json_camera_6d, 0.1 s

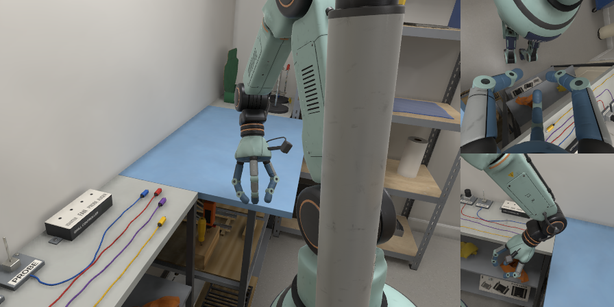R 60 107 778, 3 99 -14, -90 -4 -44, 41, tips 0 -35 147, 21 12 147, -21 12 147. Base. Camera 556, 7 -90 -42
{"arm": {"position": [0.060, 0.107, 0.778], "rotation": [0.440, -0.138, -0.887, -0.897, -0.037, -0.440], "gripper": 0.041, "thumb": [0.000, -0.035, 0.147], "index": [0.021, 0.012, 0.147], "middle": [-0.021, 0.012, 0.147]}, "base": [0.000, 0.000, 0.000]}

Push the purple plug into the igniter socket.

{"arm": {"position": [0.052, 0.111, 0.788], "rotation": [0.607, -0.120, -0.786, -0.777, 0.116, -0.618], "gripper": 0.028, "thumb": [0.000, -0.022, 0.147], "index": [0.017, 0.010, 0.147], "middle": [-0.017, 0.010, 0.147]}, "base": [0.000, 0.000, 0.000]}
